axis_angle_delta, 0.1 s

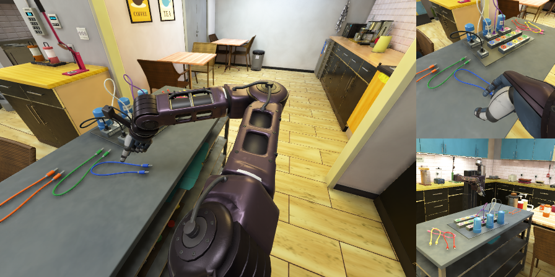R 382 -395 167, 45 43 -78, 29 -90 -33, 16, tips 12 19 105, 13 59 105, 5 37 62, -8 34 56, -18 32 50. Base. Head -78 37. Camera 67 -88 507, 16 -78 -60, -98 -20 0

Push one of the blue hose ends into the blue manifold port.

position: -0.2 -3.6 -2.7; rotation: -0.84 0.48 -0.24 6.2; gripper: 1.6; thumb: 0.0 0.0 0.0; index: 0.0 0.0 0.0; middle: 0.0 0.0 0.0; ring: 0.0 0.1 0.0; little: 0.0 0.0 0.0
